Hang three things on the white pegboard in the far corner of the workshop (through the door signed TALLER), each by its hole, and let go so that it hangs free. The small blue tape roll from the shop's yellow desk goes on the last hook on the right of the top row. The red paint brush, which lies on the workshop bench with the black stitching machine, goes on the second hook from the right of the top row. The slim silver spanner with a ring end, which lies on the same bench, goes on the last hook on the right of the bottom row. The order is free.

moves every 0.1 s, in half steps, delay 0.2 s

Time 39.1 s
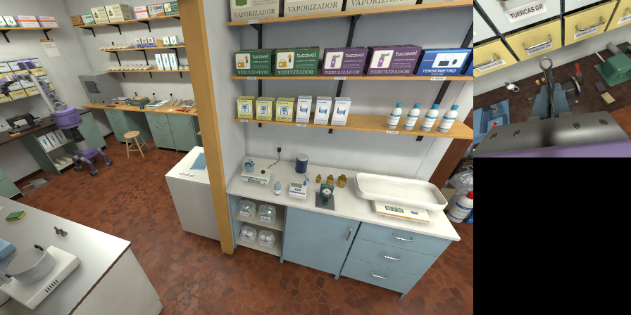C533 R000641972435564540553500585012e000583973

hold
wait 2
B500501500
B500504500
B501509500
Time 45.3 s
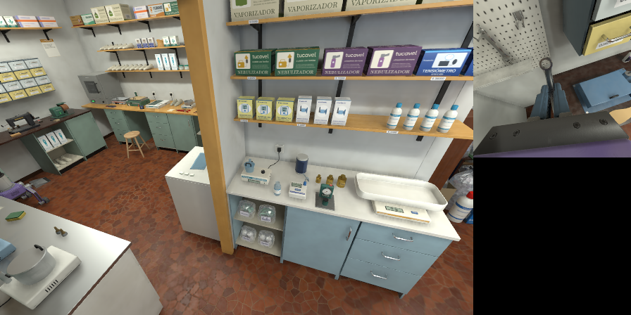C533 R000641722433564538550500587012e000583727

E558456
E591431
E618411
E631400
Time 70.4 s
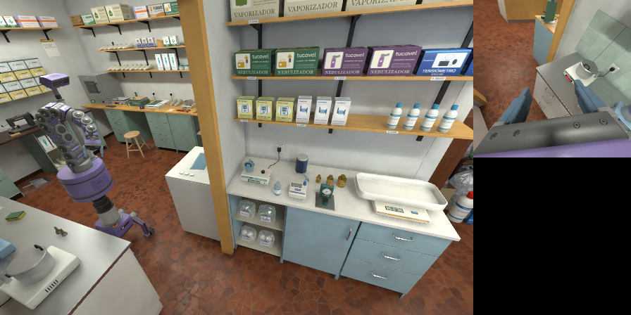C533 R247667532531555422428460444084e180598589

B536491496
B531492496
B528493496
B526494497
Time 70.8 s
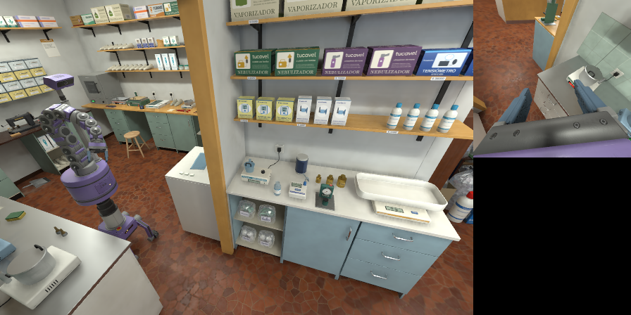C533 R261667520530555422427460445084e195598578

B522494498
B518495498
B514496498
B510498498
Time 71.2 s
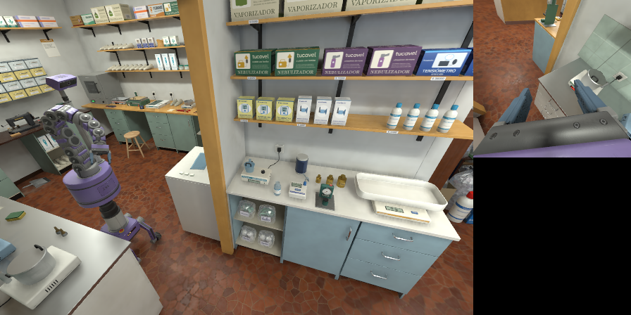C533 R270667513529555421426460445084e204598572

B507499499
hold
hold
hold
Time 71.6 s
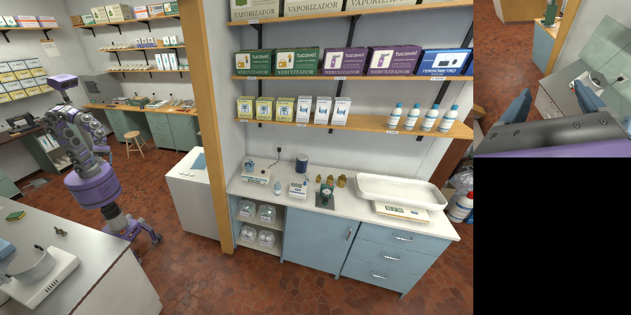C533 R274667509528555421426460446084e208598569

hold
hold
hold
hold
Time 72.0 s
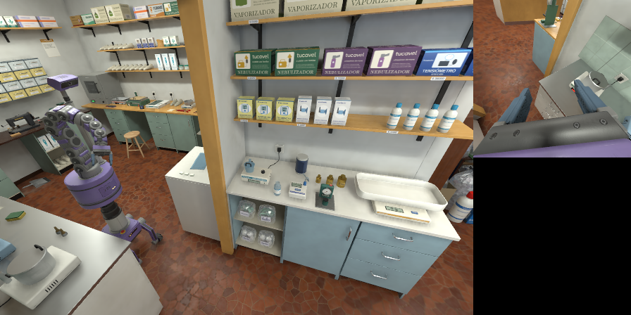C533 R274667509528555421426460446084e209598569

hold
B503500500
B506500500
B510500500
B513499500
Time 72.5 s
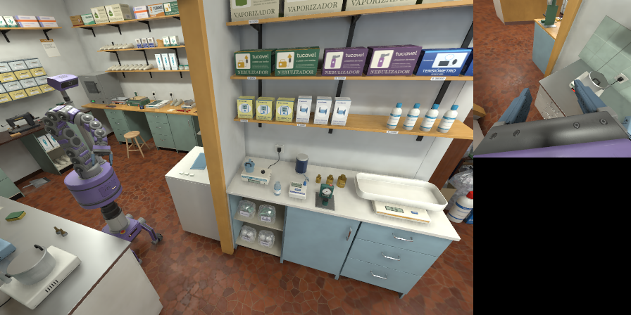C533 R274666509529554421426460446084e209598568

B517499500
B520499500
B524499500
B528499500
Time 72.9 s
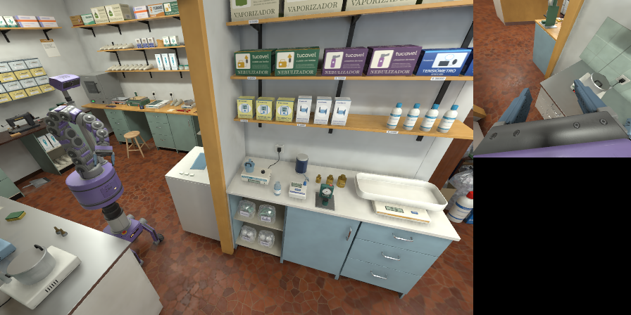C533 R279666507529554421426460446084e214598566

B530499500
B533499500
B537498500
B540498500
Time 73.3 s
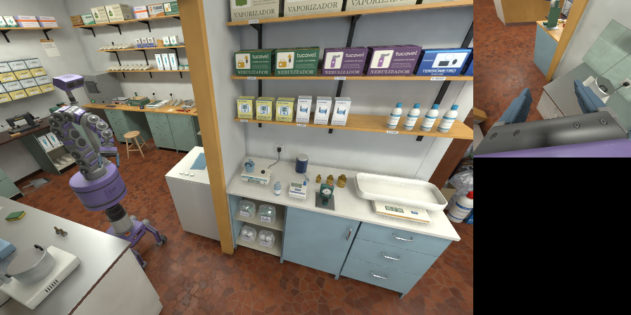C533 R290667503528555421426460446084e225598562

B543498500
B546498500
B549498500
B551498501
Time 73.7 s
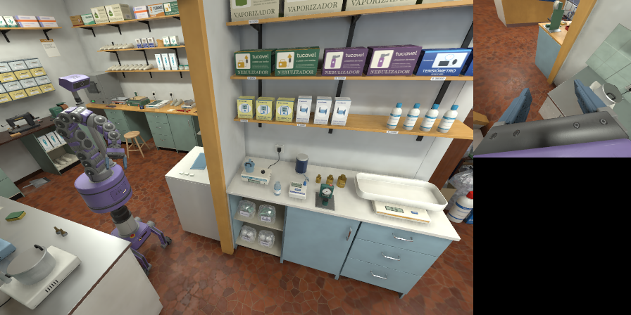C533 R306666496529554421426460446084e241598555

B553497501
B556497500
B558497500
B561497500
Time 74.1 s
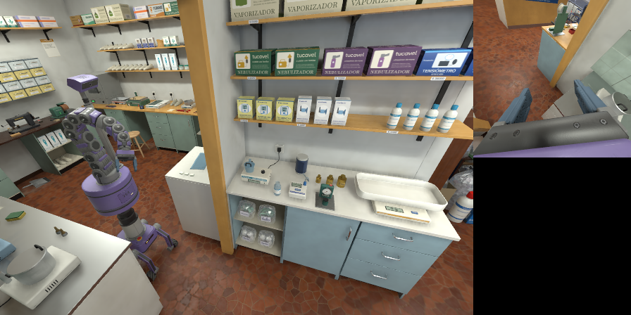C533 R327666488529554421426460446084e262598546

B563497500
B565498500
B566498500
B567497500
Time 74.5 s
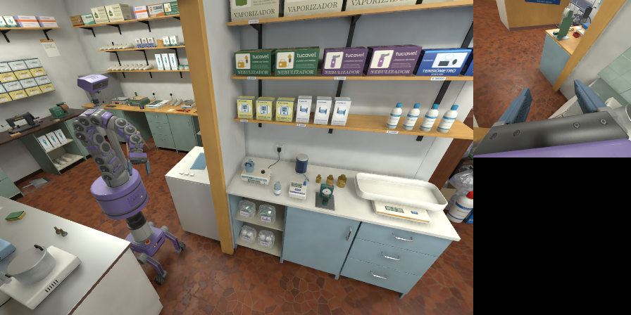C533 R352667477529555421426460446084e286598536

B570496500
B572496500
B573497500
B573497500
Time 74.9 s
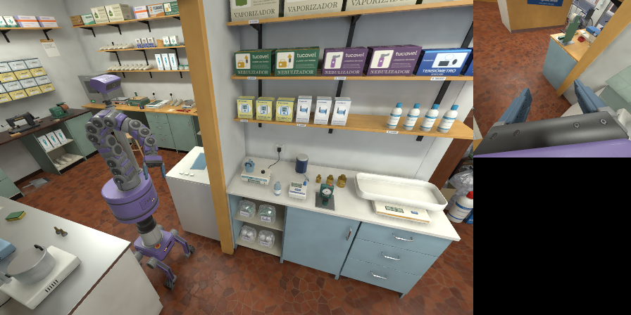C533 R379666466529554421426460446084e313598524

B573497501
B574497501
B575497500
B575496500
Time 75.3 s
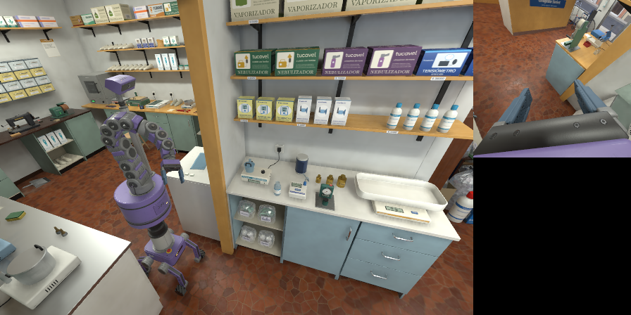C533 R413667451529555421426460445084e351598509

B575496500
B575496500
B576497500
B575497500
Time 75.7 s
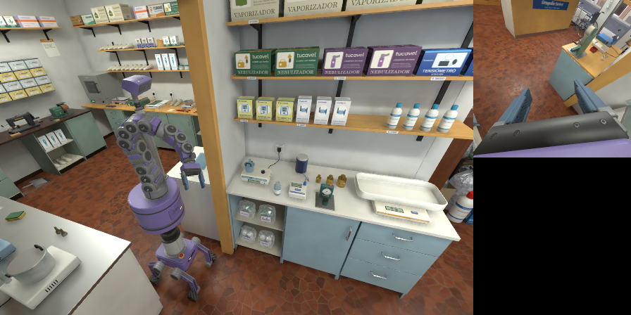C533 R443667438529554421426460446084e382598496

B575497500
B574497500
B573497500
B571496501
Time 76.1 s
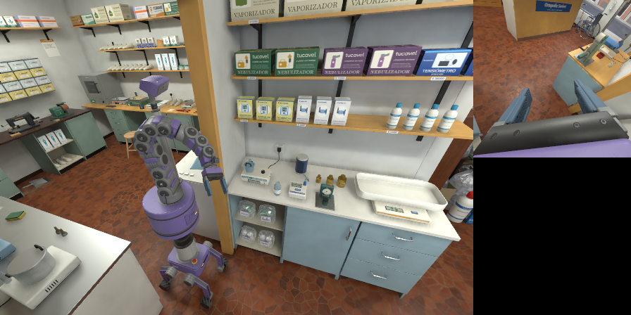C533 R470667427529554421426460446084e405598486

B571496501
B569497500
B568497500
B567497500
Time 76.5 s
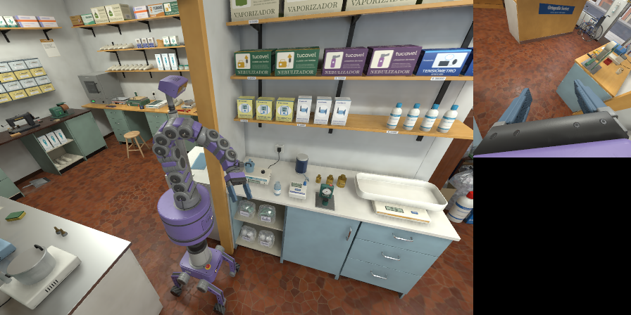C533 R503667413529555421426460445084e441598471

B564497500
B563497500
B561497500
B558498500
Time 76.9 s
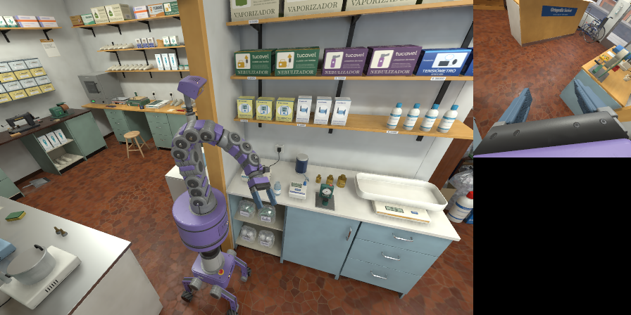C533 R527667404529555421426460445084e461598463

B556498500
B553498500
B550497500
B548497500
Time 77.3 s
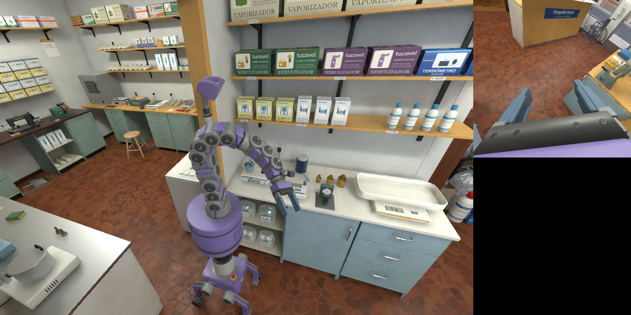C533 R551667394529555421426460445084e485598453

B545498500
B543499500
B540499501
B536498501
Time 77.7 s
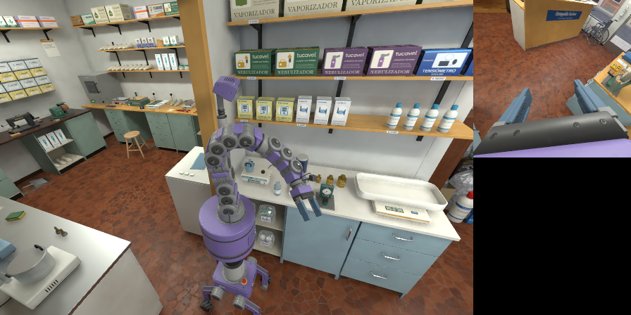C533 R573667384529555421426460445084e509598442

B533498500
B530498500
B527499500
B523499500
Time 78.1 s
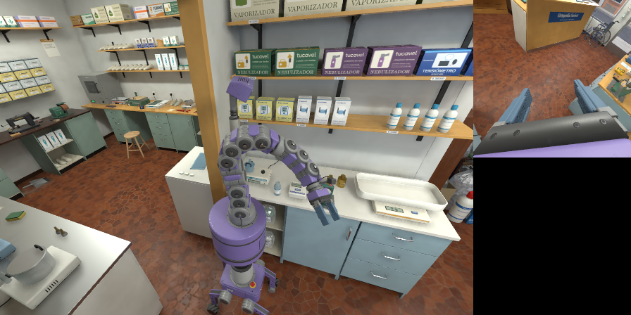C533 R586667379529554421426460445084e520598438

B520499500
B516499500
B513500500
B509500500
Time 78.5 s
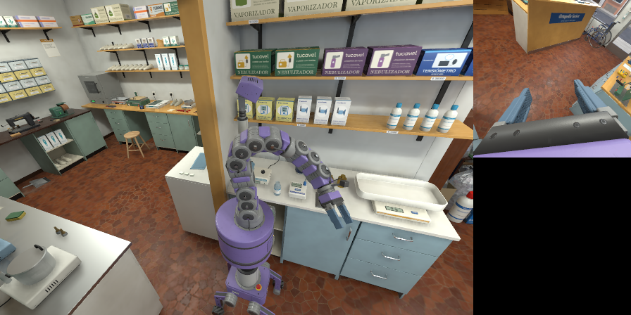C533 R596667375529555421426460445084e529598434

B505500500
B502500500
B502499500
B505499501
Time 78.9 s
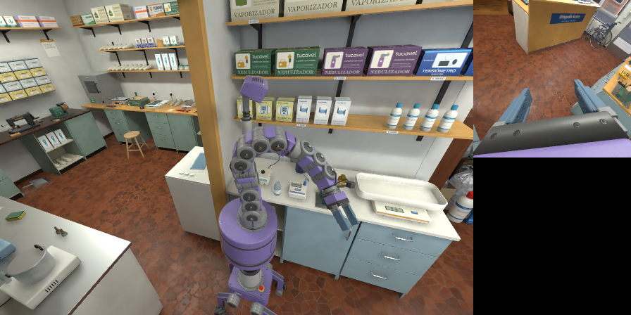C533 R600667374529555421426460445084e533598432

B509498501
B513498502
B516497502
B519496503
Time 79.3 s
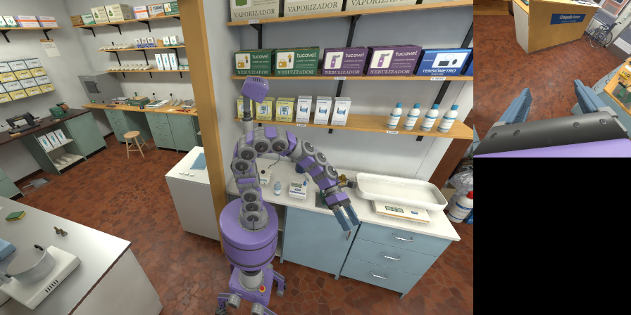C533 R601666373529554421426460445084e536598431

B523496503
B527495504
B530495504
B533494505
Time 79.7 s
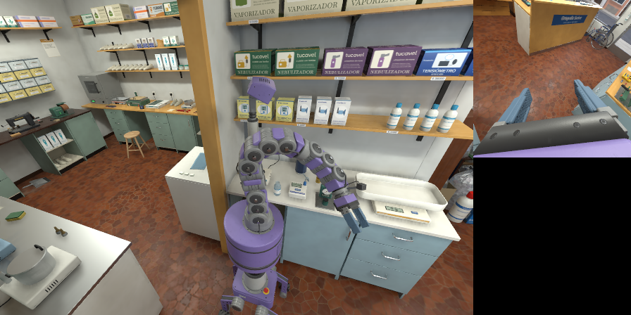C533 R609666369530554422427460445084e543598427

B536493505
B539493506
B542493506
B546492507
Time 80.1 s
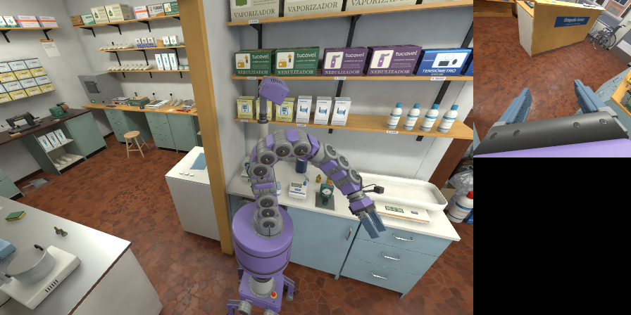C533 R625666363531554422428460443084e560598419

B549491507
B551490507
B554490507
B557490508
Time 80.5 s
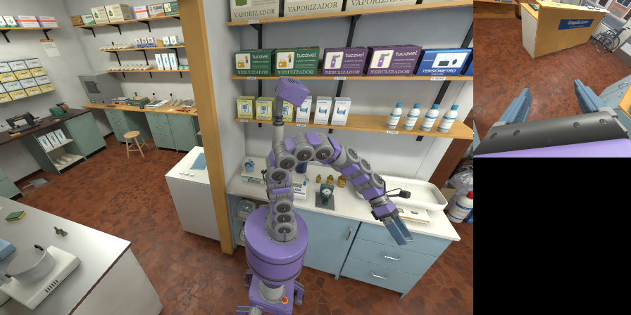C533 R642667356532554423429460442084e574598412

B558490509
B560489509
B563489509
B566488509
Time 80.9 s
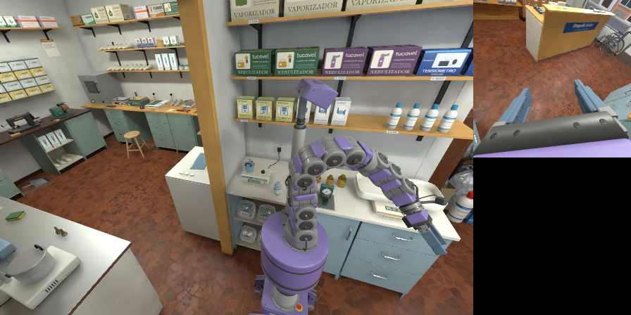C533 R666667347534555424430460440084e596598401

B567488510
B567488510
B569488510
B570488510
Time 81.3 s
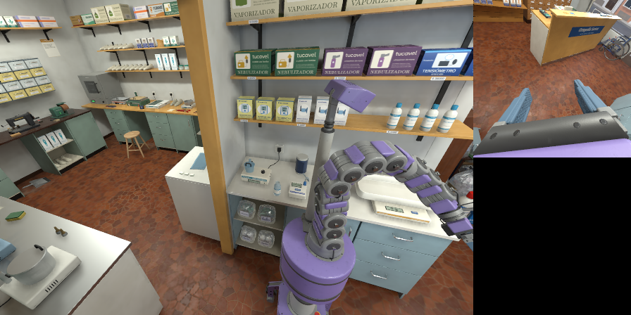C533 R697667336537555425432460438084e629598386

B571488510
B572487510
B573487510
B574487511
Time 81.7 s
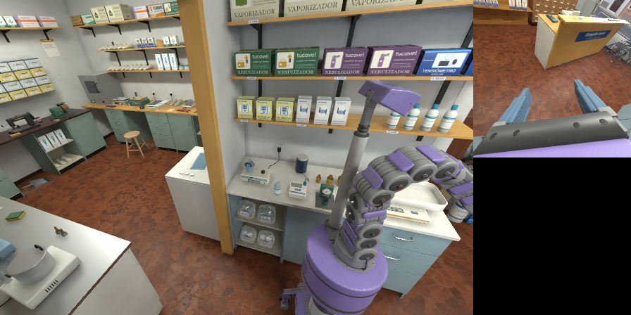C533 R724667328539555426434460436084e651598378

B574487511
B575487511
B575487511
B575486511
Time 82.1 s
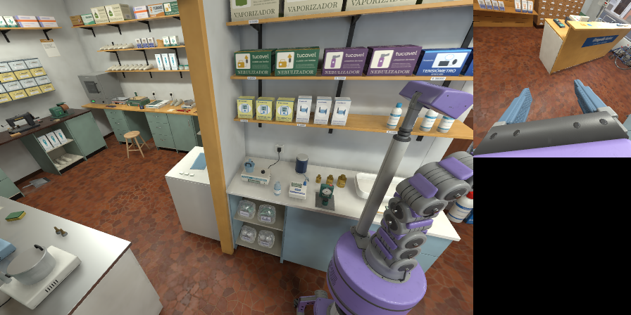C533 R756667319541555427436460434084e682598366

B574486510
B573487510
B573488511
B571488511
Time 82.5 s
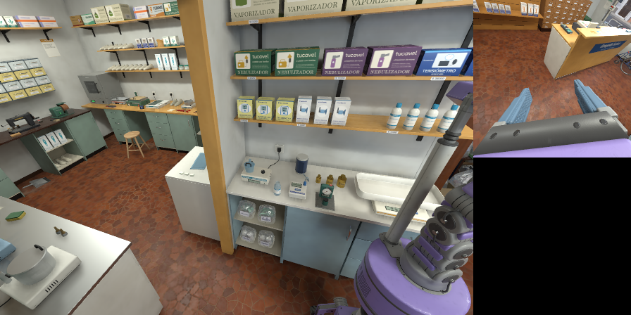C533 R789667311544555428438460432084e713598356

B571487510
B571487510
B568488510
B566488509
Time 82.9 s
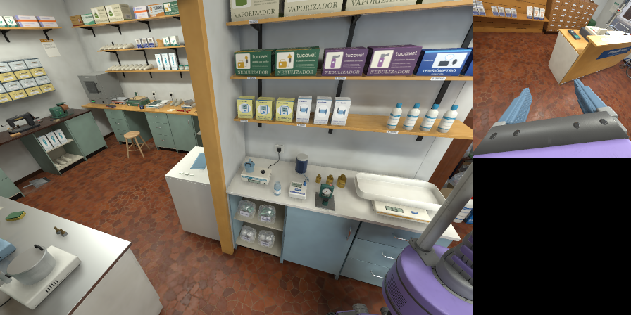C533 R821666305546554430441460430084e744598347

B565488509
B563489509
B562489509
B560490509
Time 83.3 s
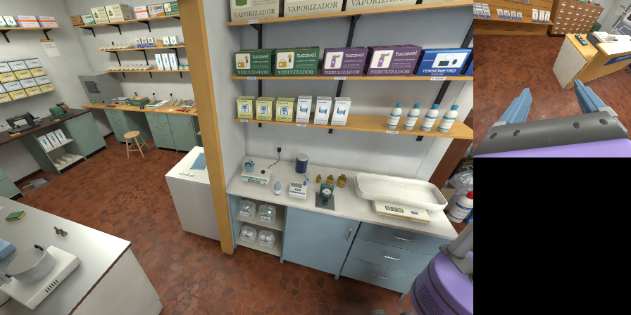C533 R851667299548554431443460428084e773598339

B557490508
B553490508
B551491507
B550491507
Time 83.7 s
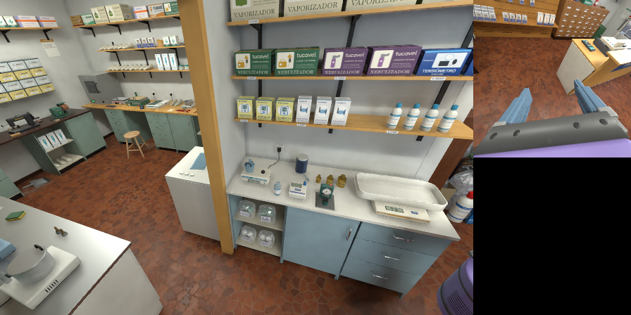C533 R879667295550555433445460427084e799598333

B547491507
B543492506
B540493506
B537493506
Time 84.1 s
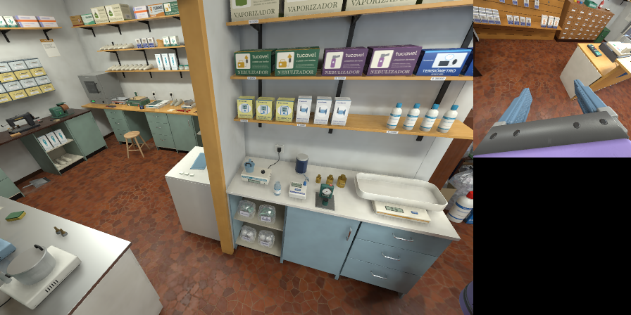C533 R901667292551555434446460426084e820598329

B534494505
B531495504
B528495504
B525495503
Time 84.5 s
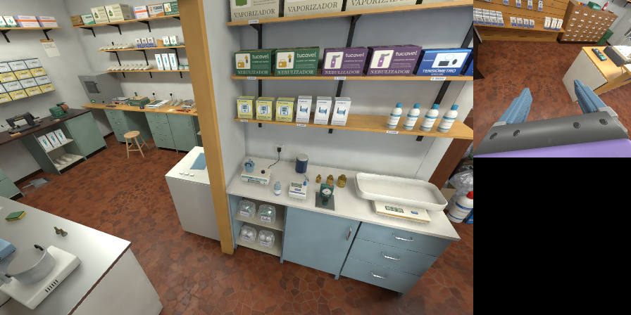C533 R918667290552555435448460425084e837598325

B521496503
B517497503
B513498502
B510498501
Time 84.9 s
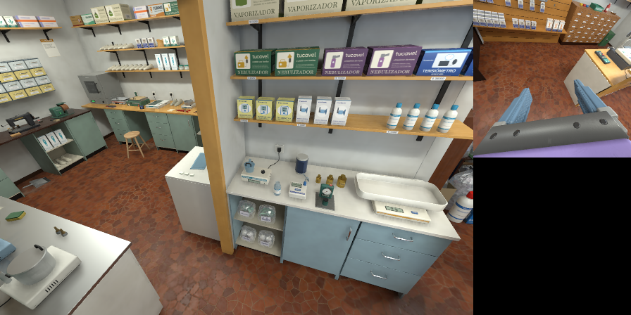C533 R930667289553555435448460424084e848598323

B507499501
hold
hold
hold
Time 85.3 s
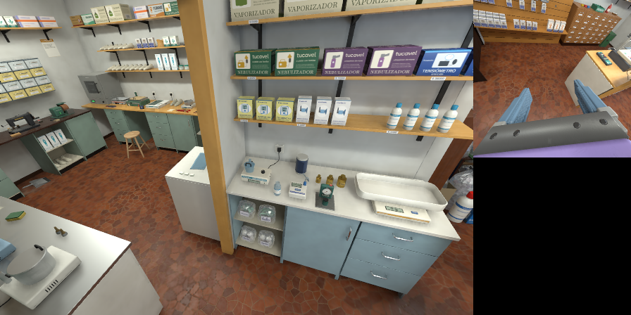C533 R934667289553555435449460424084e853598323

hold
hold
hold
hold
